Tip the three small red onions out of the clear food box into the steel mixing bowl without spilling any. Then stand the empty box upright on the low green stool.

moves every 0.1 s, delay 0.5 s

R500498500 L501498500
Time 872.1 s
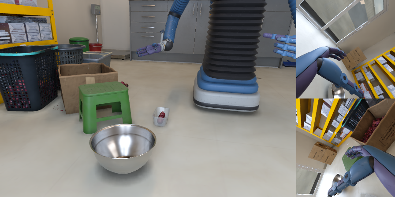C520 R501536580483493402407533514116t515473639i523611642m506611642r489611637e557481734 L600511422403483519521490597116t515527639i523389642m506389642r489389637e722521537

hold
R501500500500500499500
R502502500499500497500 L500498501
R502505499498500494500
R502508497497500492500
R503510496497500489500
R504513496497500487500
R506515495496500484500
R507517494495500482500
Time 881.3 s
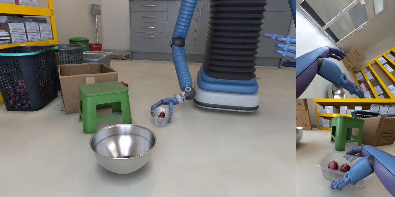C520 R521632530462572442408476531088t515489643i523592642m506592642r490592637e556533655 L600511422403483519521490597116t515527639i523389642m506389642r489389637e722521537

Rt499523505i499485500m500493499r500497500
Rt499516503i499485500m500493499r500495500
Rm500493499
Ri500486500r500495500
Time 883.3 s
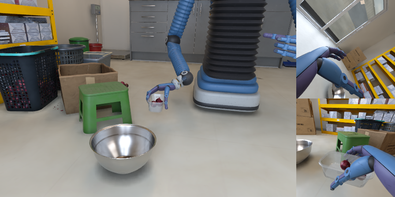C520 R513603517465572441407477527092t514487643i523596642m506591642r489591637e548531658 L600511422403483519521490597116t515527639i523389642m506389642r489389637e722521537

R471489453502497500500e482497455
R471491452504497500500e484496451
R472495452506497499500t499516504e487494448
R473498454507497499500e489492447
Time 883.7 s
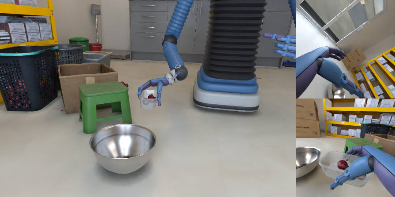C520 R502593498467572440406476523091t515487643i523596642m506591642r489592637e540531646 L600511422403483519521490597116t515527639i523389642m506389642r489389637e722521537

R477500461507498500500e492492452
R482501469506499500500i500484500
R488500480
R493498488
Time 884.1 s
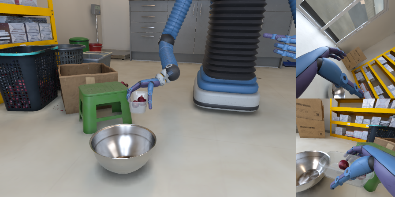C520 R490590478470575441405476517091t515488643i523596642m506591642r489592637e533529628 L600511422403484519521490597116t515527639i523389642m506389642r489389637e722521537

R497498495i500487500
hold
hold
hold
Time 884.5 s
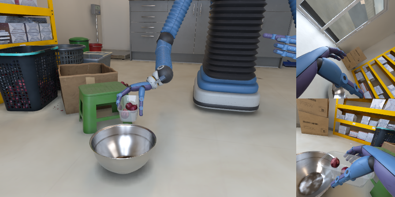C520 R481592463472580447404475513087t515490644i523595642m506590642r489591638e529526609 L600511422403483519521490597116t515527639i523389642m506389642r489389637e722521537

hold
R498497499502498500500
R496497497505496500500
R492497495509493500500
R490497493512490500500
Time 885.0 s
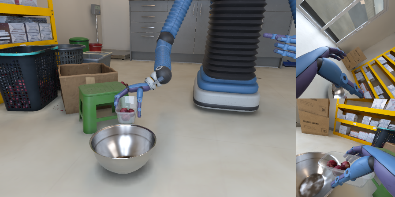C520 R479592461472580447404475513087t514490644i523595642m506590642r490591638e529526605 L600511422403483519521490597116t515527639i523389642m506389642r489389637e722521537

R489497491514488500500t500513502
R490499490515487501500e489490483
R491499489515487502500e502496481
R492500489515488502500t500516504i500487500m499494500e512500479
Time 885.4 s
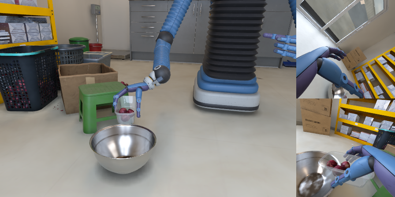C520 R478592460475584452403475506087t514490644i523595642m506590642r490591638e526524603 L600511422403483519521490597116t515527639i523389642m506389642r489389637e722521537

R493500489514488503500e516501477
R494501489514488504500e517501476
R496502488514488505500e518500474
R497503488514487506500e518499472
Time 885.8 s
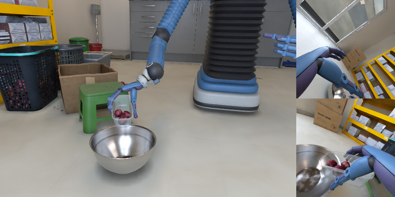C520 R474593457481592465404475486092t515486643i523595642m506590642r490591637e521520599 L600511422403484519521490597116t515527639i523389642m506389642r489389637e722521537

R498503488513487506500i500486500m500493499e519498472
R499501488513488507500e519497472
R500501489513488508500e515495474
R502500489513488508500e505492477
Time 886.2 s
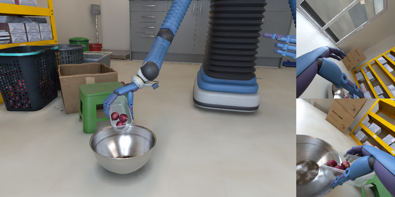C520 R471595452481597483411476461088t515490644i523595642m505590643r490591638e528521588 L600511422403483519521490597116t515527639i523389642m506389642r489389637e722521537

R502499489512488508500e498490480
R503500490512487509500e497489481
R505502490511487509500e499490482
R506502491511488510500
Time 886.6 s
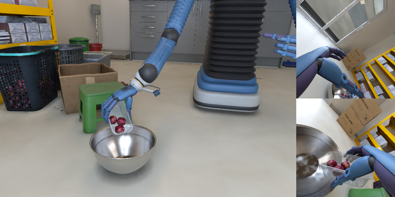C520 R470597448475597497421478443088t515490644i523595642m506590643r490591638e534520581 L600511422403483519521490597116t515527639i523389642m506389642r489389637e722521537

R506504492510488510500
R506503492510488510500
R506503494509487511500
R506502494509487512500
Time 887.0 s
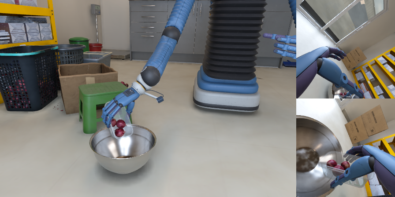C520 R470599444461592509438481424088t515490644i523595642m506590643r490591638e534516571 L600511422403483519521491597116t515527639i523389642m506389642r489389637e722521537

R505504496509488512500
R505503495507488511500
R505503497506489511500
R505503498506489512500
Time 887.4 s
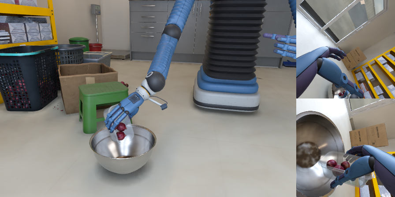C520 R472601441448584514452485413088t515490644i523595642m506590643r490591638e534514567 L600511422403483519521490597116t515527639i523389642m506389642r489389637e722521537

R506502497506489511500
R505502499505490511500
R505501499504490511500
R506500499504490511500
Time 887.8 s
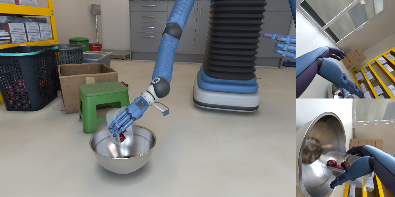C520 R473603439432572513471489405088t515490644i523595642m506590643r490591638e535512565 L600511422403483519521490597116t515527639i523389642m506389642r489389637e722521537

R506498500503490511500
R506497500503490511500
R505497501502491511500
R505496500502491511500
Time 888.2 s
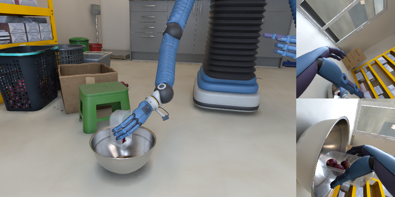C520 R474604437418557505490494401088t515490644i523595642m506590643r490591638e536512564 L600511422403483519521490597116t515527639i523389642m506389642r489389637e722521537

R505496502502491511500t498514502i499485500m500494499
R505496502501491510500
R503496502501493507500t499515503i500487500
R502496501501496505500
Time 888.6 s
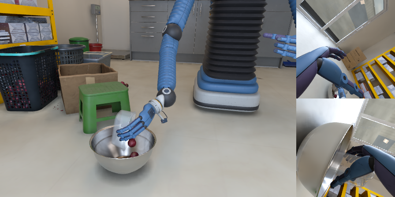C520 R476604437411544497503498400088t515490644i523595642m506590643r490591638e535513565 L600511422403483519521490597116t515527639i523389642m506389642r489389637e722521537

hold
hold
hold
hold
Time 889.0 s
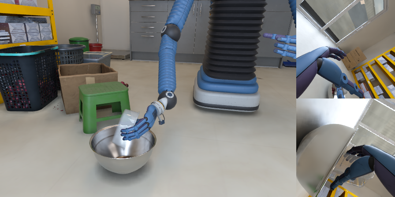C520 R478602436406531486515502401092t515486642i523595642m506590642r489592638e534514568 L600511422403483519521490597116t515527639i523389642m506389642r489389637e722521537

hold
R501497501
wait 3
R500488501499500500500
R499479502497501498500e489501510
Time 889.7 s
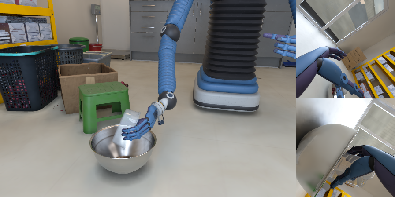C520 R478602436405528484517503402089t515489644i523596642m506590642r489592638e533514568 L600511422403483519521490597116t515527639i523389642m506389642r489389637e722521537

R498471504492504495500e486502516
R497466506488507493500
R496466509487508491500
R494466511486509491500
R493469514485509491500
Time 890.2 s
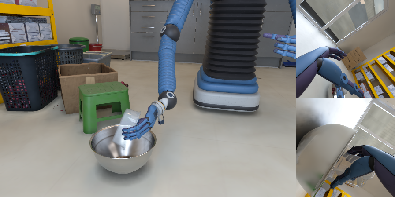C520 R478600437406529484517502402089t515489644i523596642m506590642r489592638e530514572 L600511422403483519521490597116t515527639i523389642m506389642r489389637e722521537

R492471516485509491500
R491474519485509491500
R490475521485509491500
R489478523486509491500e493503522
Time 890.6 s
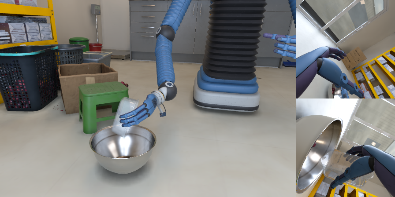C520 R477589439408536487509487401089t515489644i523596642m506590642r489592638e526516579 L600511422403483519521490597116t515527639i523389642m506389642r489389637e722521537

R488479523486509491500
R488482524486509490500
R488483526485509490500
R487484527485509491500
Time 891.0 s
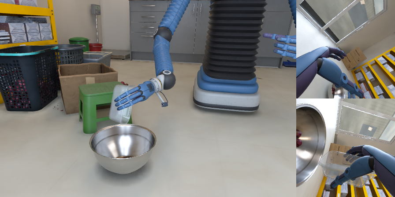C520 R474578446412547490492466406089t515488644i523596642m506590642r489592638e523518590 L600511422403483519521490597116t515527639i523389642m506389642r489389637e722521537

R487486527486509491500
R487487527486509491500
R488488527486509491500
R487489528485509491500m499494499r501496500
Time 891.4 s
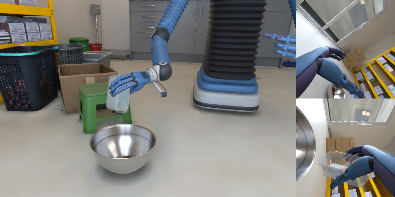C520 R469570457420559490472448419089t515488644i523596642m506590642r489592638e520521603 L600511422403484519521490597116t515527639i523389642m506389642r489389637e722521537

R487490529485509491500
R487491529486509490500
R487492528486509490500
R486492529486509491500
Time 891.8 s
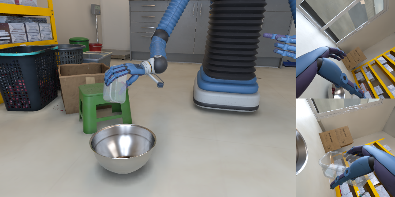C520 R464566467426566487457439434089t515488644i523596642m506590642r489592638e520522611 L600511422403483519521490597116t515527639i523389642m506389642r489389637e722521537

R486494530486509491500
R486494530486509491500
R487495529486509491500
R487495529485509491500
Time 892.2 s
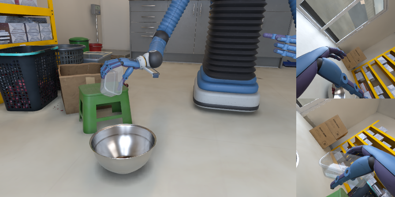C520 R459563478434573481440434454089t515489644i523596642m506590642r490592637e522524622 L600511422403484519521490597116t515527639i523389642m506389642r489389637e722521537

R487497529485509490500
R486497530486509490500e509503518
R486498530486509490500e509502517
R487499530486509491500
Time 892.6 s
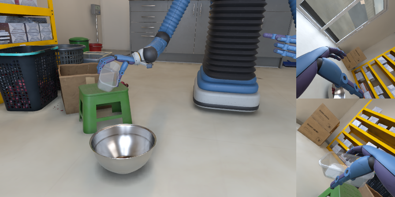C520 R453562492443577472425437480089t515489644i523596642m505590642r490592637e527527634 L600511422403484519521490597116t515527639i523389642m506389642r489389637e722521537

R487501529486509491500
R487503529486509490500
R487505529486509490500
R487510530487509491500
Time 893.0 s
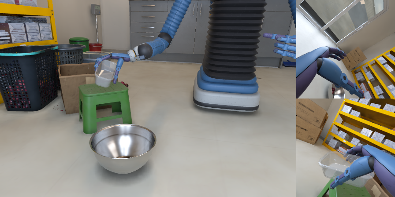C520 R447561503450578462415447503089t515489644i523596642m505590642r490592637e531528642 L600511422403484519521490597116t515527639i523389642m506389642r489389637e722521537

R487515529488508493500
R489519525493505496500
R493521517497502498500
R496519510
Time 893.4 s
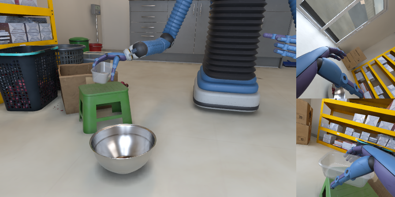C520 R443562514456576453410461521089t515489644i523596642m505590642r490592637e536529648 L600511422403484519521490597116t515527639i523389642m506389642r489389637e722521537

R499516505
R500509502
R500504501
hold
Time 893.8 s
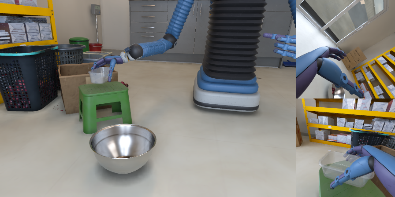C520 R437570526458573445410475536089t515489644i523596642m505590642r490592637e542530654 L600511422403484519521490597116t515527639i523389642m506389642r489389637e722521537

hold
hold
hold
hold
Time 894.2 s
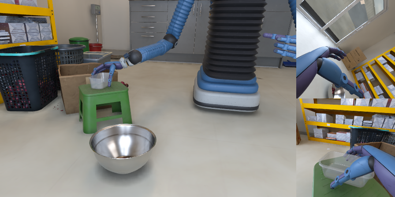C520 R437577528459572445410476536089t515489644i523596642m505590642r490592637e543530653 L600511422403484519521490597116t515527639i523389642m506389642r489389637e722521537

R501498499
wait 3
Rt499507502i500493501m500497500r500498500
R500496500t501500500i500500501m500499500r500500501
Rt500498499i500501500m500501500r500501500
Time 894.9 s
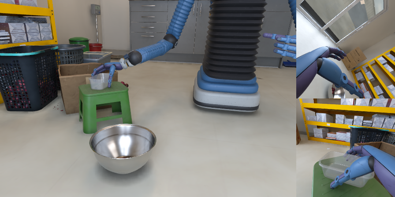C520 R437577527458573445410476536089t515489644i523596642m505590642r490592637e543530653 L600511422403483519521490597116t515527639i523389642m506389642r489389637e722521537

R500496501t500498498r500501500
Ri500500499m500501500r500501500
R501496501t500502499i501500500m500501500r500501500
R501493502t500497499i500503501m500505500r500504500
R501489505t500494498i500507501m500511500r500510500
R502483510t500491498i500510500m500513500r500512500
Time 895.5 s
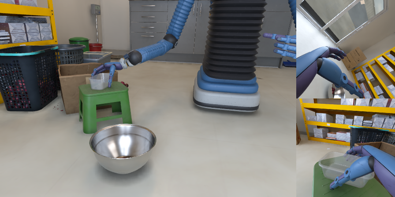C520 R437577527458573445410476536094t515485643i523597643m505591643r490593638e543530653 L600511422403483519521490597116t515527639i523389642m506389642r489389637e722521537

R503477514t500493498i500508499m500512499r500512500
R505470520t500495498m500508499
R507466526i500502500r500504500
R508465530t500499500
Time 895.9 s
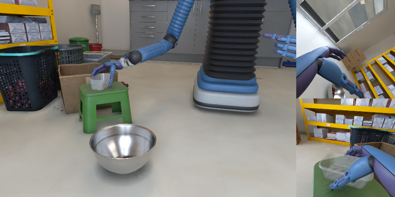C520 R437576528458573445410476536101t515483641i523601643m505596643r490597637e542530655 L600511422403483519521490597116t515527639i523389642m506389642r489389637e722521537

R508465531e504491532
R508469529e505491530
R508474526e504491526
R506480518e503493518
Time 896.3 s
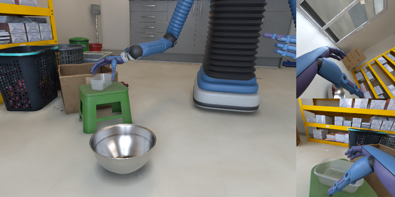C520 R438568534458573445410476536116t515474639i523610642m506609642r489610638e542528661 L600511422403483519521490597116t515527639i523389642m506389642r489389637e722521537

R503487511
R501493505
R501497502
hold
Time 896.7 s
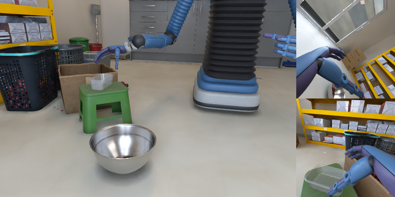C520 R441554546459573445410476536116t515473639i523611642m506611642r489611638e544524675 L600511422403483519521490597116t515527639i523389642m506389642r489389637e722521537

hold
hold
hold
hold
